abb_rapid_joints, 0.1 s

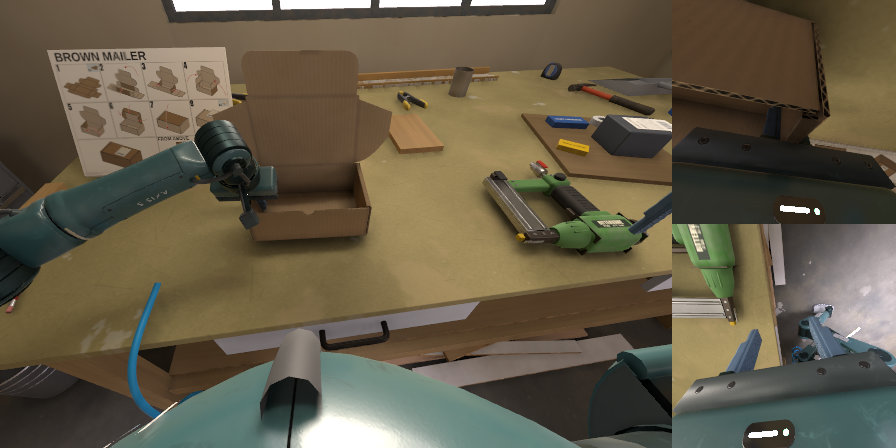R joints 123 106 -94 122 -82 115 -80, 263 -462 161, 5 3 -100, -99 -16 -5, 67. L joints 72 30 -73 99 -128 88 -120, 554 109 41, 45 0 -89, 4 100 2, 9. Torso joints 286. Base. Head -7 46. Camera 110 -10 416, 69 -8 -72, -12 -99 0
T_ROB_R: MoveAbsJ [123.2,105.7,-94.3,122.0,-81.6,115.0,-80.4], vmax, fine, tool0;
T_ROB_R: g_MoveTo 67.4;
T_ROB_L: MoveAbsJ [72.0,30.3,-72.8,98.5,-128.3,87.5,-119.6], vmax, fine, tool0;
T_ROB_L: g_MoveTo 9.0;
Set_torso [286.4];
Set_base [0.0,0.0,0.0];
Set_head [-6.9,45.7];

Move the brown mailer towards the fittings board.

T_ROB_R: MoveAbsJ [109.4,106.3,-82.6,117.1,-81.5,115.0,-78.7], vmax, fine, tool0;
T_ROB_R: g_MoveTo 70.0;
T_ROB_L: MoveAbsJ [71.5,30.3,-72.0,98.6,-128.6,87.9,-119.9], vmax, fine, tool0;
T_ROB_L: g_MoveTo 0.0;
Set_torso [285.1];
